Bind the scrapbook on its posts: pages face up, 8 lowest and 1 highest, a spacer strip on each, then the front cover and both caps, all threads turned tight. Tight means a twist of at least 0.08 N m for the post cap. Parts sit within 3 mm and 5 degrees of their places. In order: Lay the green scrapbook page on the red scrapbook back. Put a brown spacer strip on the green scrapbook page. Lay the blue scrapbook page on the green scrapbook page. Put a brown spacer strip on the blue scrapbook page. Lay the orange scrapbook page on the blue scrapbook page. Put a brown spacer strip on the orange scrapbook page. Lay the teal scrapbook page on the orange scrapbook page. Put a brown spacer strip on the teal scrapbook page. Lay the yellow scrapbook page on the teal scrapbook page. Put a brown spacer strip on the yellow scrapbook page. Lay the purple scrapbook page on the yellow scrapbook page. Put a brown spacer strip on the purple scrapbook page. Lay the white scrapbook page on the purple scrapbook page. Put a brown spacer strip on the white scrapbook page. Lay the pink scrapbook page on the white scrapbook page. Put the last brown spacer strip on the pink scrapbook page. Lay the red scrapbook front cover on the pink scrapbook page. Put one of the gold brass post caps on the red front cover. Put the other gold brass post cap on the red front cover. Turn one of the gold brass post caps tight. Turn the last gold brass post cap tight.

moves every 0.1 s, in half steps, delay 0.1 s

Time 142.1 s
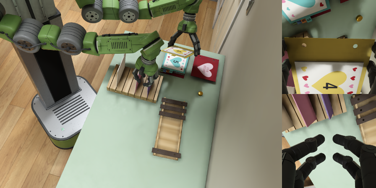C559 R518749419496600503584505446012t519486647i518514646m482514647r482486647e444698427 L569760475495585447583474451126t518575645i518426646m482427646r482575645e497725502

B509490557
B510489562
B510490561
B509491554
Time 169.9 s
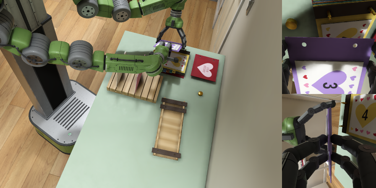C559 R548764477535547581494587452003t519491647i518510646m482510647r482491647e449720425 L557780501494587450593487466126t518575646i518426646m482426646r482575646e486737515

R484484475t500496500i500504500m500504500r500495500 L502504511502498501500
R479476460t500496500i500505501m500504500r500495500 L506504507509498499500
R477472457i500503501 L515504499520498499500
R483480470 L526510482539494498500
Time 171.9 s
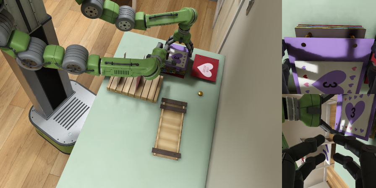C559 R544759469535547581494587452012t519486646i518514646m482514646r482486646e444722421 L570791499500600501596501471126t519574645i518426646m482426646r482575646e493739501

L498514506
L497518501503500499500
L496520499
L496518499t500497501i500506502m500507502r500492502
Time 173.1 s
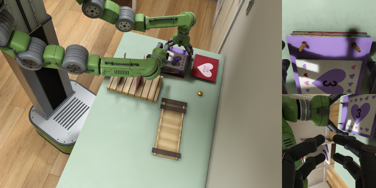C559 R544759469535547581494587452012t519486646i518514646m482514646r482486646e444722421 L570798501500600502596501471126t519582642i518419643m482420643r482581643e493740502

Lt500504497
hold
hold
R480492480485494494500 L496486499
R461484456467484490500 L497472497498496499500t500497502i500503502m500503502r500497502
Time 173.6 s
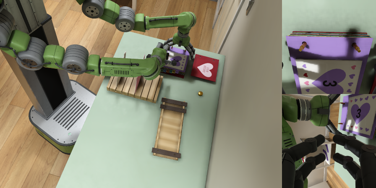C559 R544759469535547581494587452012t519486646i518514646m482514646r482486646e444722421 L570798501500600502596501471126t519588638i518412638m482412638r482588638e493740502

R442472432452474486500 L499456485497484503500t500496504i500506504m500505504r500495504
R430464414439464486500 L503448469493470508500t500496503m500505503
R424462407434456488500 L506454445491448514500t500495503i500505503m500505503r500495503
R424464406433450492500 L506466426489430517500i500505503m500506503r500494503
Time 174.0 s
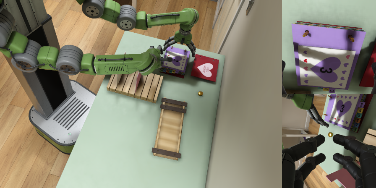C559 R533755455528569567513566426012t519486646i518514646m482514646r482486646e438720419 L571790497497600499599503483126t519584641i518416641m482416641r482584641e495736501

R425468404435446497500 L504472416492424521500t500499501i500501501m500502501r500498501
R423472403437444502500e496464500 L499476412494422521500t500499500i500503501m500503501r500496502e523462483
R422484405440440507500e502484501 L496478409496420522500t500495502i500508504m500508504r500491504e528452470
R425492410445442511500 L490480407498420523500t500500501i500499500m500499500r500501500
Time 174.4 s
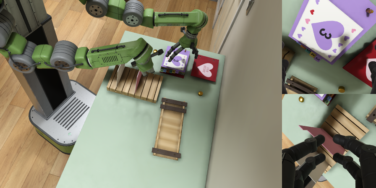C559 R517749433512593536547526416012t519486646i518514646m482514646r482486646e435713418 L572784479487598488591517537126t519581642i518420643m482420643r482580643e503725496

R441498429457454512500e485466507 L488480406500422523500t500501500m500497499e511470481
R458506452470468512500 L483490408502424524500
R477502476484482509500 L486492407504422525500
R490500492494492504500 L483496408504422525500
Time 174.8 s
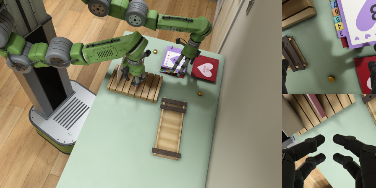C559 R504749417498600506572505431012t519486646i518514646m482514646r482486646e431709419 L570781458479595478551530581126t519581643i518420643m482420643r482580643e507717488

L480500411501424526500
L478500415501424526500e500494472
L477504419503422527500e497504473
L478508421502422529500e488514474
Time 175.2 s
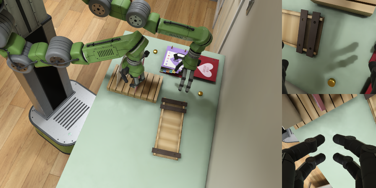C559 R504749416496600504575505434012t519486646i518514646m482514646r482486646e431709419 L567781438476591467492532594126t519581643i518419643m482419643r482581643e508713482

L477514425502424529500e487520478
L475520431504426529500e482522480
L477520436505424527500e477520481
L476526440505424527500
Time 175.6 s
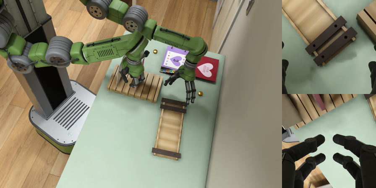C559 R503749416496600504575505434012t519486646i518514646m482514646r482486646e431708419 L563784421479588457436521574126t519581643i518419643m482419643r482581643e504716477

L477526447506428524500
L480528456507436522500
L485518471505456515500
L490508488502478505500
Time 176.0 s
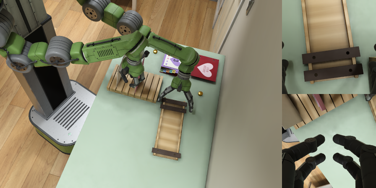C559 R503749416496600504575505434012t519486646i518514646m482514646r482486646e431708420 L559790409487587452405503530126t519581643i518419643m482419643r482581643e498721473

hold
L497498501500498500500
hold
hold
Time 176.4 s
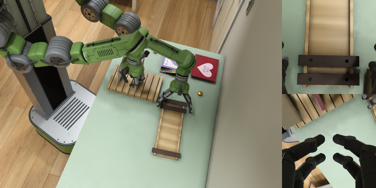C559 R503749416496600504575505434012t519486646i518514646m482514646r482486646e431708420 L558792407490587451402500520126t519581643i518419643m482419643r482581643e497722472

L494510498498502499500
L493522497
L494530498
L496534499t500495503i500505503m500503502r500496503
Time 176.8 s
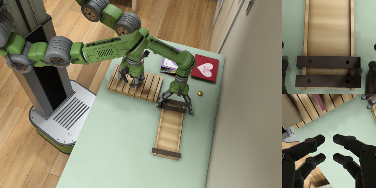C559 R503749416496600504575505434012t519486646i518514646m482514646r482486646e431708420 L558794407489586451402500521126t519581643i518419643m482419643r482581643e497722472

L496526500t500493504i500507504m500505503r500493504
L496514500i500508503m500505503r500492503
Li500507501m500506502r500493501
Lm500501500r500498500
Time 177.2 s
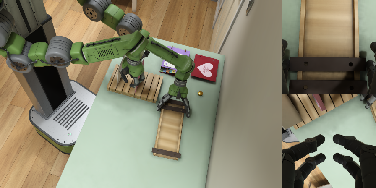C559 R503749416496600504575505434012t519486646i518514646m482514646r482486646e431708420 L558800407489586451402500521126t519575646i518425646m482423645r482576646e498723471

Lt500499500r500501500
L496498500t500497500m500499500
Lt500499500i500506502m500505502r500491503
Lt500496502i500511504m500511504r500484505
L496496500t500493502i500516504m500516505r500480505
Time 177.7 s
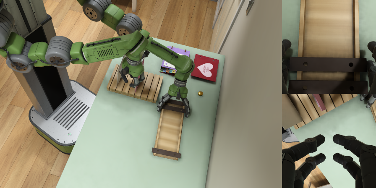C559 R503749416496600504575505434012t519486646i518514646m482514646r482486646e431708420 L558801407489586451402500521125t519572647i518430647m482423645r482575646e498723471

L496488500t500493502
L497478503501502498500i500508501
L502458518500514496500r500483504
L510442536499528491500
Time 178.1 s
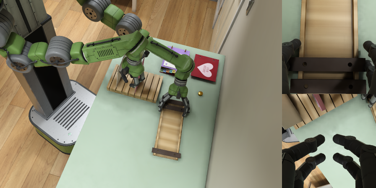C559 R503749416496600504575505434012t519486646i518514646m482514646r482486646e431708420 L558799407490587451402500521103t519565649i518445650m482423645r482571647e498723472

L519444563500550483500t500506497i500483496m500507502r500499500
L524450584502568477500m500509502
L526458591505576476500t500505498m500510503r500499500
L523466592507578477500m500510503
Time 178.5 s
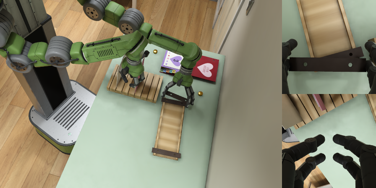C559 R503749416496600504575505434012t519486646i518514646m482514646r482486646e431708420 L562787420484588456416511553118t519569647i518435648m482424645r482574645e501719477

L520470589506580479500m500509503r500494502
L517476587508580479500m500509503r500493503
L513480586508580479500m500509503r500491503
L511486585507580481500m500510503r500490504
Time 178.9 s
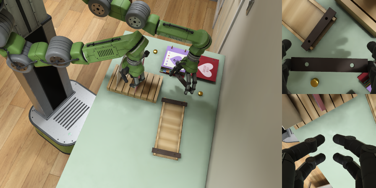C559 R503749416496600504575505434012t519486646i518514646m482514646r482486646e431708419 L567782439478593471463519591125t519571647i518430647m482427645r482576644e508712481

L510490583506580483500r500489504
L509494580507580486500r500488504
L506496577509580488500m500511504r500487504
L502498575511580489500r500486505
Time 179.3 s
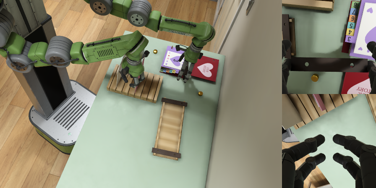C559 R503749416496600504575505434012t519486646i518514646m482514646r482486646e431708419 L571780458478597489524516596125t519571647i518430647m482427645r482576645e509713484

L500502575512580490500m500512504r500486505
L498506574514580492500m500513504r500485505
L499508572517580496500m500514504
L496510569520578497500r500484504
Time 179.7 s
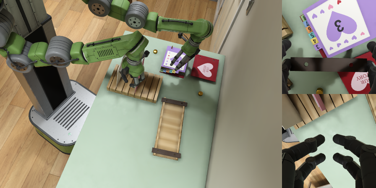C559 R503749416496600504575505434012t519486646i518514646m482514646r482486646e431708419 L572781475485598509576506565125t519571647i518430647m482426645r482574645e506721487

L494512566522578498500m500515504
L493514566526578499500m500516505r500483505
L492518567532574501500m500517505
L490518562534568500500m500518505r500483505
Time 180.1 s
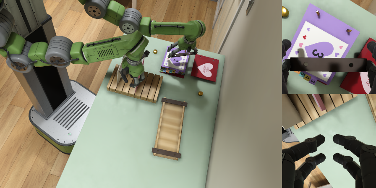C559 R503749416496600504575505434012t519486646i518514646m482514646r482486646e431708419 L572784491498595530599499512125t519571647i518430647m482426645r482573645e498733489

L490516550529552498500r500482505
L492510533520532497500m500519505
L496504516511514498500m500520505r500481505
Lr500480505
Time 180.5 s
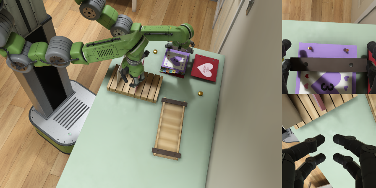C559 R503749416496600504575505434012t519486646i518514646m482514646r482486646e431708419 L571787503513587547596500473125t519571647i518430647m482426645r482574646e488744491

Lm500521506
Lr500479505
Lm500522506
Lm500523506r500478505
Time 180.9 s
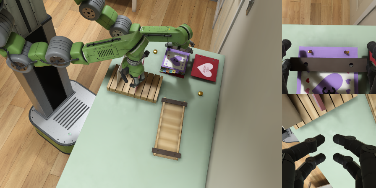C559 R503749416496600504575505434012t519486646i518514646m482514646r482486646e431708419 L571787503514586548596500471125t519571647i518430647m482426645r482573646e488745491

L498498506m500524506
L501498515
L504502523m500525506r500477506
L505506526m500526506
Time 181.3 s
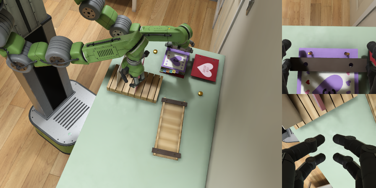C559 R503749416496600504575505434012t519486646i518514646m482514646r482486646e431708419 L571787505514586548596500471125t519571647i518430647m482426645r482573646e488745492

L503510520
L501514509498500499500m500527506r500476506
L497518501m500527506r500475506
L496520500500500500500m500528506r500474506
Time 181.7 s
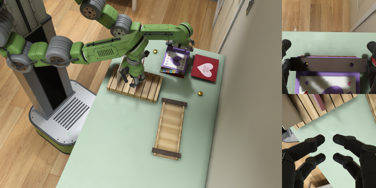C559 R503749416496600504575505434012t519486646i518514646m482514646r482486646e431708419 L573790509514587548596500472125t519571647i518430647m482426646r482574646e488745493

L498520499t500506499i500494499m500522507r500480507
L498516499t500512495i500488495m500514504r500488504
L496510499t500516492i500484492m500505501r500496501
Lt500512492m500503499r500499498
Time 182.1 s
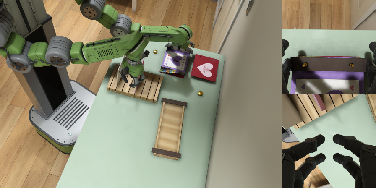C559 R503749416496600504575505434012t519486646i518514646m482514646r482486646e431708419 L573795509514587548596500472126t519577645i518424645m482426646r482574646e488745494

Li500493495m500500498r500501497
Lt500502498m500497497r500503497
Lm500495497r500505497
Lm500493497r500507497
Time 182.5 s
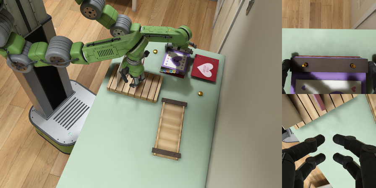C559 R503749416496600504575505434012t519486646i518514646m482514646r482486646e431708419 L573795509514587548596500472126t519588637i518413638m482425643r482577643e488746494

Lm500490496r500509497
L498498499m500491496r500507497
Lr500505498
hold
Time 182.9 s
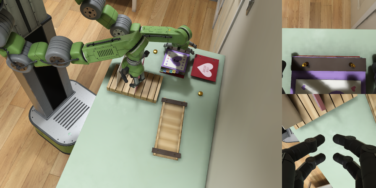C559 R503749416496600504575505434012t519486646i518514646m482514646r482486646e431708419 L573795509514587548596500472126t519588637i518412638m482415639r482586639e488746494

hold
R500498523506490496500 L498486499m500499500
R500496551512476492500e491502512 L496470499498500499500t500498502i500502501m500501501r500498501e504496500
R490494584511466489500 L489446489486500503500i500503502m500502502r500494503e505494504
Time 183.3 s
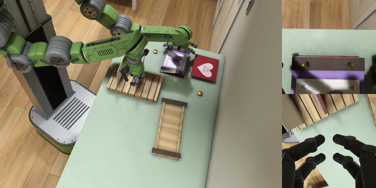C559 R504749420498600506578506438012t519486646i518514646m482514646r482486646e431709420 L573794509514587548596500471126t519588637i518412638m482412638r482588638e488745493

R476496611507462492500 L480426480469502508500t500494503i500508504m500508504r500489505e512488513
R459502617499462497500 L471414468448504513500t500498501i500499500m500501501r500499501
R449508609490466503500 L464412459432506517500t500501500i500499500r500503499
R449512586489474507500 L462410454422506520500t500502499i500497499
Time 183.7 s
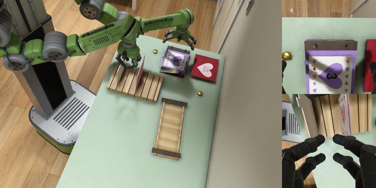C559 R498749443500600508592503462012t519486646i518514646m482514646r482486646e426711428 L568779502509597521595497470126t519584640i518416640m482416640r482582641e489743497

R457510559489482507500 L462412452422506520500
R474506529494490504500 L468428460437506515500r500501499
L475448469455504511500
R496500499 L485472482474502507500
